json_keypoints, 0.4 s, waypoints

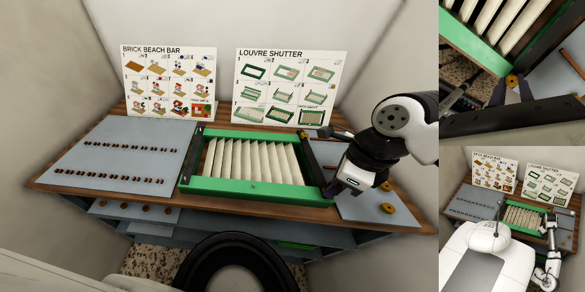R 493 -218 892, 0 -1 -100, 87 -49 0, 25. Base. Camera 249 18 1241, 68 16 -72, 22 -97 0
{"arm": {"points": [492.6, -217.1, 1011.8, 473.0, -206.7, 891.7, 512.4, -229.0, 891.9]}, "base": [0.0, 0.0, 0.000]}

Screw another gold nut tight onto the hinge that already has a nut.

{"arm": {"points": [492.9, -217.1, 1011.9, 473.0, -195.3, 891.8, 513.0, -240.3, 892.1]}, "base": [0.0, -0.1, 0.000]}
